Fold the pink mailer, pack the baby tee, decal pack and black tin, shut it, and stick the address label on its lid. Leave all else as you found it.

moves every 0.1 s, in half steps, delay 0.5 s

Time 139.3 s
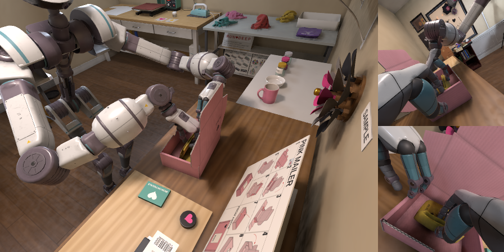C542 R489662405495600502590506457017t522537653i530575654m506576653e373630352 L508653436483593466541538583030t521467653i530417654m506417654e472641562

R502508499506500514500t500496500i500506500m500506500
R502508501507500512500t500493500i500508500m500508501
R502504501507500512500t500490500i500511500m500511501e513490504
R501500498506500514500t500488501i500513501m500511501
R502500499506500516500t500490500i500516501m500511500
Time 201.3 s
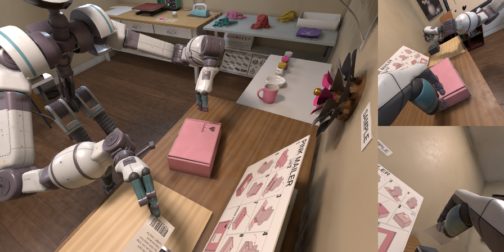C542 R469628312541553426525415453000t521550653i525566655m509554584e330657356 L508638436500600500521500598010t521457653i530427655m505427654e480628556

R491488585506448500500e419462465
R495488586506446500500e424452462
R499490585508444500500
R503488587508444500500
R503488587508444500500
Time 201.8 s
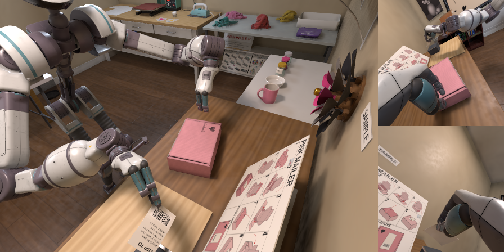C542 R469627320551554433532416456000t521550653i525566654m509555579e325657355 L508638436500600500521500598010t521457653i530427655m505427654e480628556

R504488585509444498500e458436465
R506490583509444498500
R515496584508442500500
R527502585508442500500
R537506586508444500500
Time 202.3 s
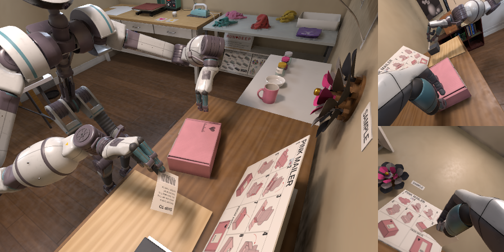C542 R469624344574557465550418471000t521550653i525566654m509555579e308646346 L508637436500600500521500598010t521457653i530427655m505427654e480628556

R540510583508446500500
R536508574508452500500
R534508567506456500500
R536508569506454500500e576426475
R538510574506452502500e591432481 L501500498
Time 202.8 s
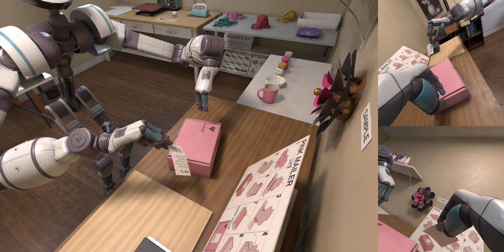C542 R473623368581558507559419492000t521550653i525566654m509555579e304631338 L507637436500600500521500598010t521457653i530427655m505427654e480628556

R539514572505454504500e595448491 L499502481
R537522565505460504500e590468500 L497506453
R527526543504472501500e563488504 L494506421
R513532519502486501500 L491510397500498500500
R497536497 L488510388
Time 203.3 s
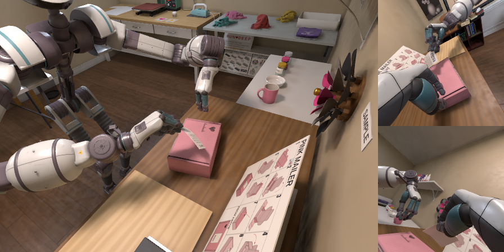C542 R482625388572556542557419512000t521550653i525566654m509555579e319615331 L507637436500600500521500598010t521457653i530427655m505427654e480628556

R487532488 L487512390
R482534484 L490520414
R484534485 L494534444
R486538485 L498540470e494512486
R489534488 L500540487
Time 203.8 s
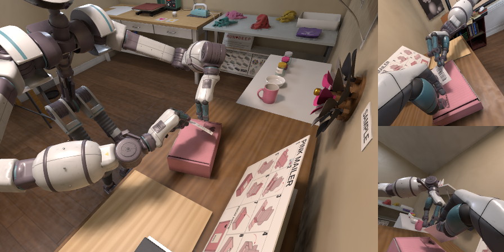C542 R488630401558555559554419523000t521550653i525566654m509555579e337610331 L507639422499600500521500598010t521457653i530427655m505427654e482629543

R490528491 L499530496
R493516496 L498522499
L498514499
hold
L500510500i500497501
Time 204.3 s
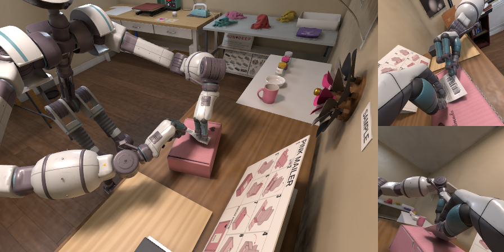C542 R484639397558555560554419523000t521550653i525566654m509555579e333614332 L505646403499600500520500598010t521457653i530427655m505427654e481630527

Li500496501
Rt500507497 Lm501499500
Rt500503499i501496499 Li501495502
Rt500500501i500501500 Li501494502
Rt500499500 Lm500499501
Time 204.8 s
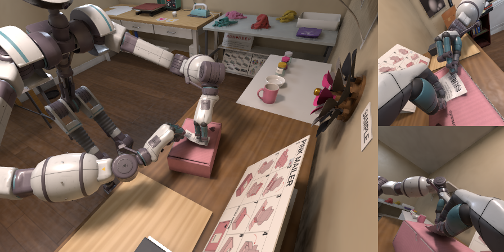C542 R483643396558555559554419523000t521550653i525566654m509555579e332616332 L505650402500600499520501598008t521457653i530430654m505427654e480632527

Ri500501500 Li500494502
Rt501499499i500501500 Li500494502
Ri500502500
Rt501495500i499506500m500500501 Li500493502
Rt502493500i499507500m500500502
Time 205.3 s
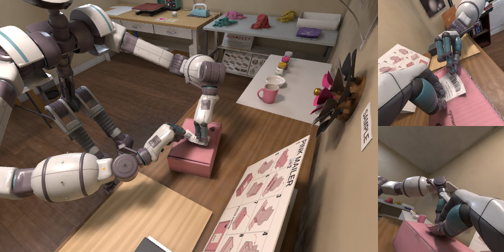C542 R483643396558555559554419523000t520548654i525567655m509555579e332616332 L505650403500600499520501598009t521457653i530429654m506427654e480632527

Rt502493500i499506500m500499509 Li500493502
Rt502494500m500499506 Lm499500500
Rm500497507 Li500492502m499501500
Rt502499500m500499505
Ri500501501m500499504
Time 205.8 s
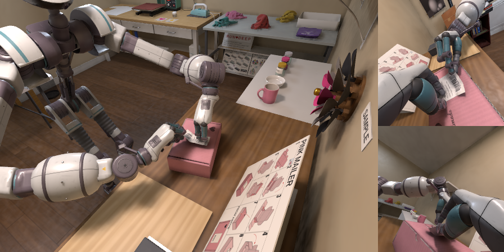C542 R483643396558555559554419523000t520544653i525570654m509555579e332616332 L505650403500600499520501598009t521457653i530428654m506426655e480632527

Rt502501500m500501503 Li500492502
R496502499t501502500m500501502
R489500497t501503500m500501502 Lm501500499
R475500494 Li500491502
R462498493m500501501 Li500493502
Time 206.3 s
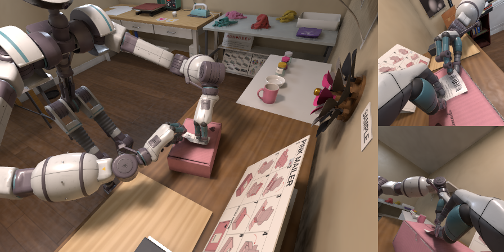C542 R483643396558555559554419523006t521537653i524575655m509553590e332616332 L505650403500600499520501598009t521457653i530428654m505427655e480632527

R455490484t502499499i499504499 L500506500i500496501m500499500
R454478474t504498499 L501498502i500499500
R455462455498498501500t505499500i500502500 L487488500i499503499
R462450438493498502500t503496500i500504500 L461478497i500504499
R472448427486494504500t501492500i499507500 L438480492i500505499
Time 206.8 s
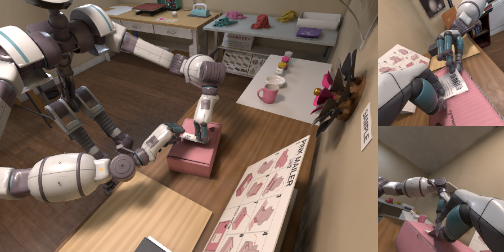C542 R480643396558555559554419523006t520538653i524576655m509554592e330616332 L505650402499600499521501598012t521457653i530423656m506428654e480632527

R479458425477490508500t500487500i498510500 L428494491i500504499
R485468426468488509500t499484499i498511500 L442510491i500503499
R488474428466488511500t499483499i499511500 L469520493
R489480438470490510500t499483499i499511500 L491522495m500500501
R492486458479492508500t499483499i499511500 L498516499
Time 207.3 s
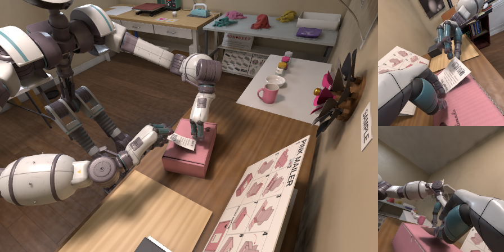C542 R470636387558557558554419525010t523536653i524580655m509555593e318608329 L501647402500600499520501598012t521457653i530422656m506427654e480632527

R494494477488496505500t499485499i500510500 L501492504
R498496491493498502500i500506500 L503464511500498500500t500501500i500499500m500499500
Rt501496500 L507446531498494499500t500504500i500496500m500496499
Rt502501501 L510448557498490499500t500508500i500492500m500492499
Rt502504501 L514458586496484501500t501510500i500490500m500490500
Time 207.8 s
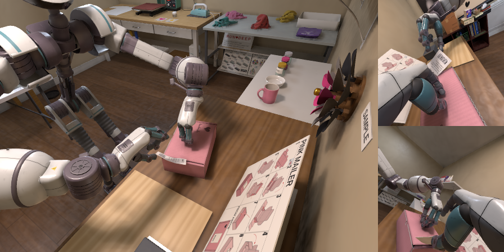C542 R465629367549574546555433549044t522512652i521598655m509555593e317589326 L490650400500600500520500598010t521457653i530427654m506427654e479635527

Rt499506501 L514468600496480501500t501511500i500489500m500489500
Rt498506501 L515476609496478501500t500510500i500491500m500491500e494494617
Rt498506501 L515476611494478500500m500494500
Rt498505501 L515476611493476502500
Rt499505500 L513478610495476503500
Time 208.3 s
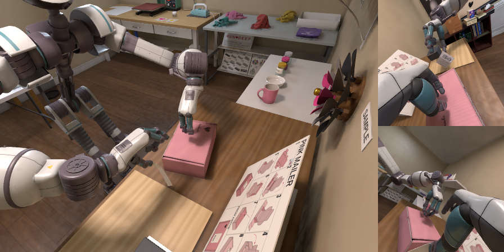C542 R465628365547577544556436553058t523501652i521605655m509555593e317586325 L491640408500600499515501599021t521463653i530421654m506421654e480633532

L513480596498480501500
L512484572498486501500
Rt500501500 L506492542498492501500
L503498518
L501500502502498501500
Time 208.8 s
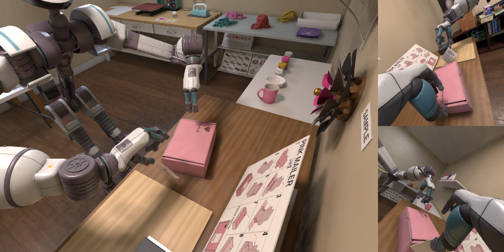C542 R465628365547577544556436553050t521509653i521605655m509555593e317586325 L495633436501600493495507600043t521474653i530411654m506410654e478631561

Rt500499500 L501500498
hold
hold
Rt500499500
Rt501499500
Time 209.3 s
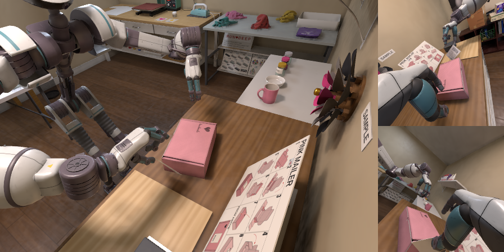C542 R465628365547577544556436553047t521512653i521605655m509555593e317586325 L496630449501600491486510599043t521474653i530410654m506410654e473628579

hold
hold
hold
hold
hold
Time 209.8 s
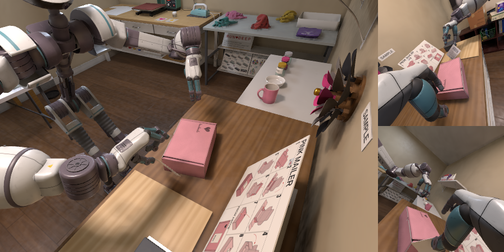C542 R465628365547577544556436553048t521511653i521605655m509555593e317586325 L496630449501600491485509599043t521474653i530410654m506410654e473628578

R501486496509506498500t500499500
R504470493520512498500
R503452489530520497500
R507444490537526494500
R512448495542530494500
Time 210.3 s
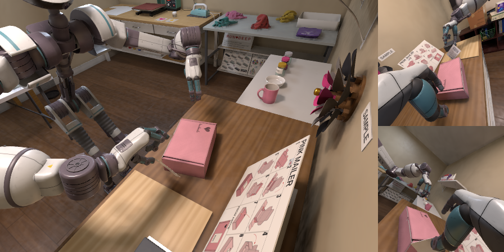C542 R465628365547577544556436553048t522511653i521605655m509555593e317586325 L496630449501600491485509599043t521474653i530410654m506410654e473628578

R519466506544532492500e477540506
R526488516542530494500e487556509
R532504524540528493500t499500500e497574511 Lt500499500
R530512526533524493500e502582515 L501502498t500495500i500503500m500504500
R524514524526520495500t499501500e503586518 L502502494500502500500t500492500i500507500m500507500
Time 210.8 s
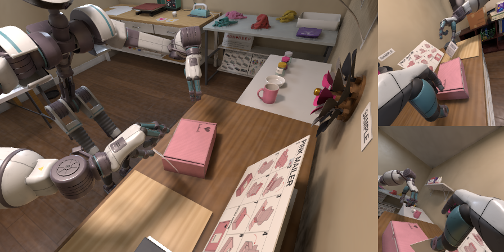C542 R466619364554567551560427533049t522510653i521605655m509555593e312589326 L496630449501600491485509599043t521474653i530410654m506410654e473628578

R519508520522518496500e503592524 L500500492t500490500i500510500m500510500
R519512520522516496500e505606531 L500502492t500489500i500511500m500511500
R522512525520514496500e510624543 L500502485500502500500t500493500m500507500
R524518532518514497500e518642558 L501508475502506501500t501497499i500502499m500501499
R525518537518514497500 L502508465502508501500t500501500i500501500m500501500
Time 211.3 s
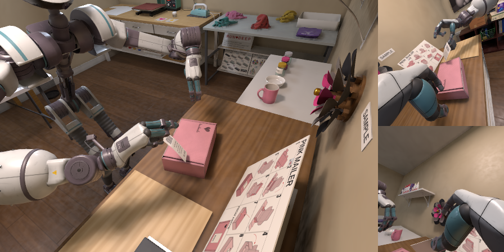C542 R473614368570546555559420491049t521510653i521605655m509555593e310602328 L496630449501600491485509599041t521473653i530411654m506411654e473628578

R525522537518514497500t501500500 L504510459502508499500t500499500i500503500m500503500
R529530544518514495500 L503512447502510499500t500498501i500502501
R530534547518516495500 L505514435504512499500t500496500i500503500m500503500
R524538532513512498500 L505516428504514499500t500495499i500503499
R512536514507506498500 L505516426502514499500t500499500i500501500
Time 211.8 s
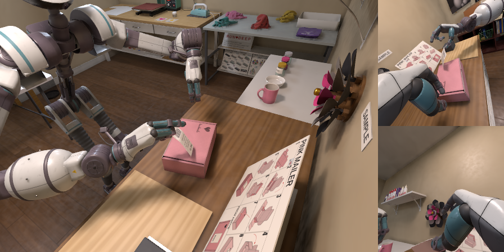C542 R480617375578534552555423468049t521511653i521605655m509555593e312628336 L497631445501600492489508599017t522460653i530423654m506423654e475629574

R499532504 L503516426502514499500t500498500i500502500
R488534505 L502518425504514499500t501493498i500504499m500502499
R484532506 L503516426504516499500t500501500i500499500m500500501
R483532507 L505516426502516499500t500502501i500498501
R484534506 L505516426502514499500i500497501
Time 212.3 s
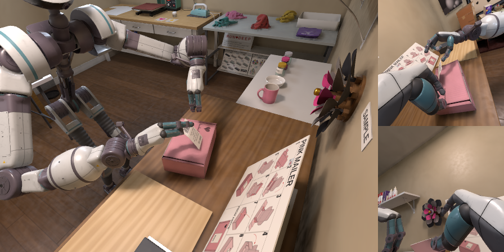C542 R486624384584525548549427452049t522511653i521605655m509555593e321665362 L498635430500600495499505600009t522457653i530427654m506427654e479631558

R486534504 L502516430502512499500
R489528501 L503512442502510499500
R493520502 L503510457502508501500m500500499
R498510501 L503504478500504500500
hold
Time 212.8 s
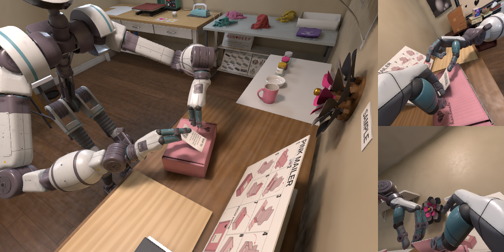C542 R483632386584524548548427451049t522511653i521605655m509555593e317668365 L499639411500600498513502599009t522456653i530427655m506427655e481631538

hold
R499498502
hold
hold
hold
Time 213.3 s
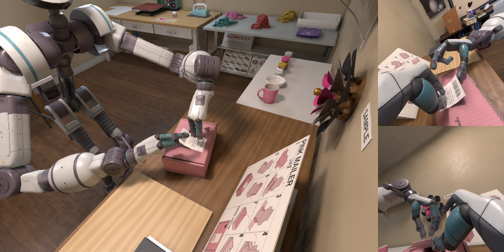C542 R481638386584524548548427451049t522511653i521605655m509555593e313669366 L500642399499600501520500598010t522457654i530427655m506427654e481629523

Rt499500500 L500500500
hold
hold
L499508496
L499518489
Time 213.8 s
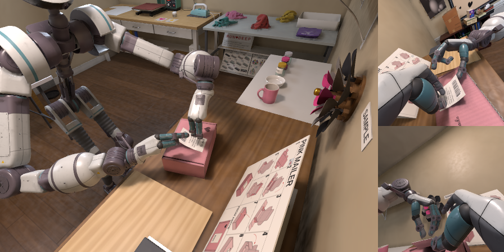C542 R481638386584524548549427451049t522511653i521605655m509555593e313668366 L500642399500600500519500598010t522457654i530427655m506427654e481629524

L498528485
Rt501500500 L498534485
L499534489
L499530496
Rt501500500 L498522499
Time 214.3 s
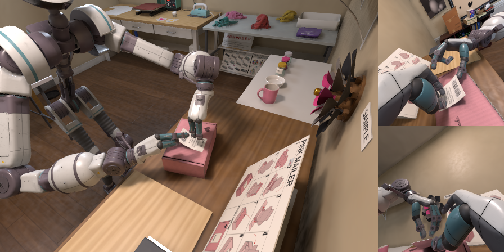C542 R481638386584524548549427451049t521511653i521605655m509555593e313668366 L500643399500600500519500598010t522457654i530427655m506427654e481630524

L498520501
R498500499 L499520502
R494500498
R487502496 L500518500
R481504494t499500500 Lt500501500
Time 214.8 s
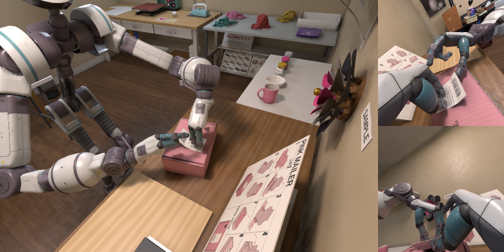C542 R481638386584524548549427451049t521510653i521605655m509555593e313668366 L500649396500600500519500598010t522457654i530428654m506427654e479633522

R476504495
R476504497
R478502496 Lt500501500i500499501
R485502495
hold
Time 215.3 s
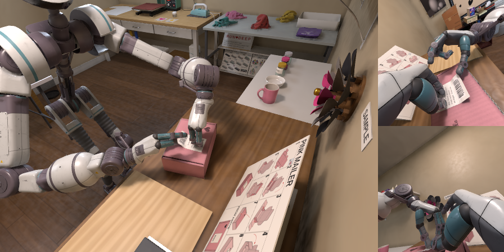C542 R479638386584524548548427451049t522510653i521605655m509555593e312668366 L499650396500600500519500598009t521457653i530427654m506427654e479633522

Li500498501
R502502499 Li500497501
hold
hold
Li500496501
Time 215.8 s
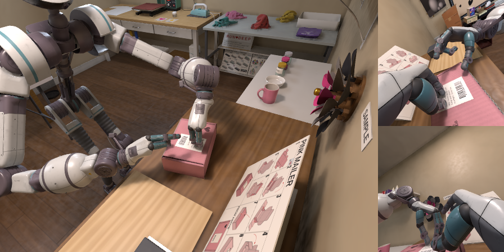C542 R473638385584524548548427451049t521510653i521605655m509555593e305667365 L499650396500600500519500598010t521458653i530428655m506427654e479633522

hold
R503502497
hold
Li501496500
hold
Li501495501
R498496493 L500512500i500497501
R489484480 L500500500t500497499i500501500m500501500
R476466461 L491490503t501494498i499503499m500502499
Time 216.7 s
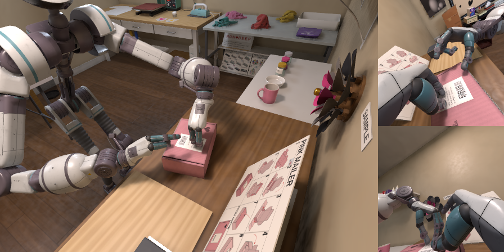C542 R473638385584524548548427451049t521510653i521605655m509555593e305667365 L499650396500600499519501598010t521457653i530428654m506427654e479633522

R465450443 L472480508
R456440430 L454480515t500497499e502498520
R455438420 L442490520t500499500i500501500
R464450426 L446502519t500499500i500501500
R478466447 L461512513
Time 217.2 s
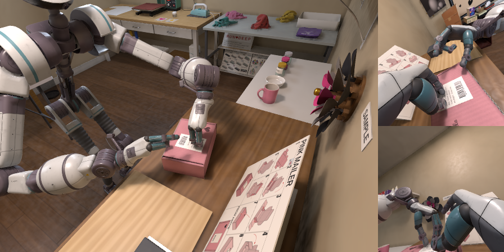C542 R472636383584524548549427451049t521510653i521605655m509555593e304666364 L499650396500600500519500598009t521456652i530426654m506427654e479633522

R489484474 L477518506t499506502i500497501m500498501
R497496491 L491526503
L499524502
L502516501
L501508502t500503501i501499501
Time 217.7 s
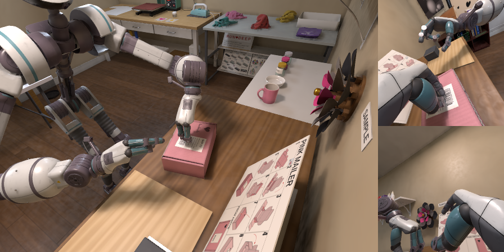C542 R463623366584524548548427451049t521510653i521605655m509555593e294646349 L488647400500600500519500598002t522451651i529429653m506428653e479634527

L503486505t500504501
L505464518500498500500t500509501i501494501m500496500
L507440540498494499500t500509500i500492500m500493500
L508442569496488499500t500510500i500490500m500490500
L512456593496482501500t500510500i500490500m500489500
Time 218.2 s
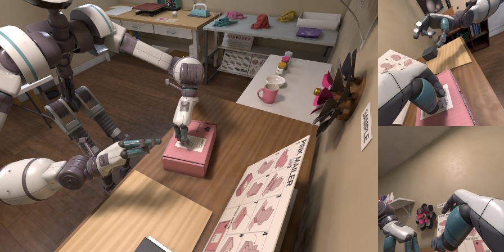C542 R461621363584524548548427451049t521510653i521605655m509555593e292642347 L485650401500600500519500598007t521455652i529428654m506427654e478636528

L513472610496478501500t500510500i500489500m500489500
L514474615494476500500t500511500i500489500m500489500
L512474614494476500500t500509500i500491500m500491500
L512474614495476503500e479482625
Re502510507 L511478602495478503500e479478613
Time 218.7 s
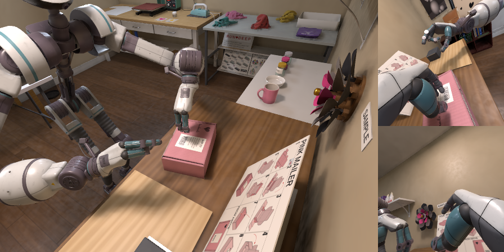C542 R461621363584524548549427451049t521510653i521605655m509555593e292642347 L487639411501600498513502599028t521466653i530418655m506418654e480633535

L509482580498482501500
L506492550499488502500
L502496520
L501500502
hold
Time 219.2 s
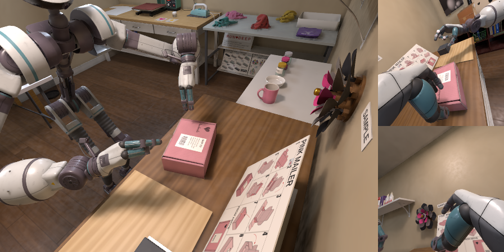C542 R461621363584524548549427451049t521510653i521605655m509555593e292642347 L490632440501600493492508599054t521479653i530404655m506404654e476632565

hold
hold
hold
R498498501
hold
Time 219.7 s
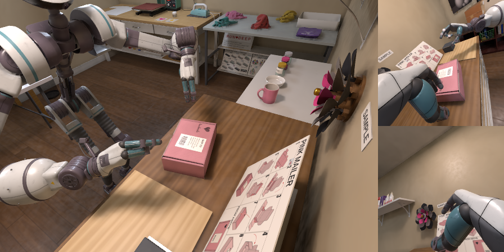C542 R461621363584524548549427451049t521510653i521605655m509555593e292643347 L491630448501600491485509599055t521480653i530404655m506404654e473629578

R499500502
hold
hold
hold
hold
hold
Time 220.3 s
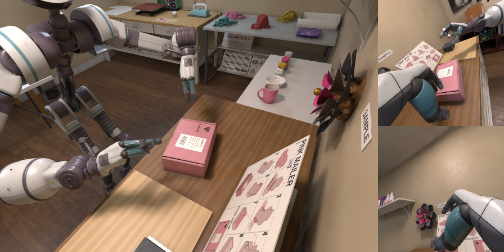C542 R461621363584524548549427451049t521510653i521605655m509555593e292643347 L491630448501600492485508599055t521480653i530404655m506404654e473629578

hold
hold
hold
hold
hold
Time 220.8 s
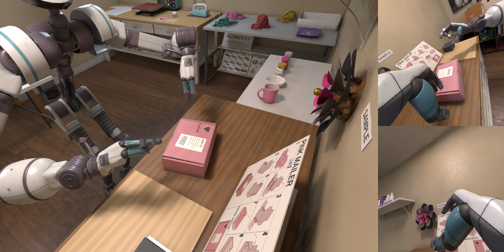C542 R461621363584524548549427451049t521510653i521605655m509555593e292643348 L491630448501600492485508599055t521480653i530404655m506404654e473629578

hold
hold
hold
hold
hold
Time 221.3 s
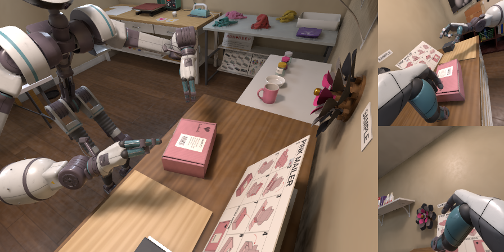C542 R461621363584524548549427451049t521510653i521605655m509555593e292643348 L491630448501600492485508599055t521480653i530404655m506404654e473629578

done
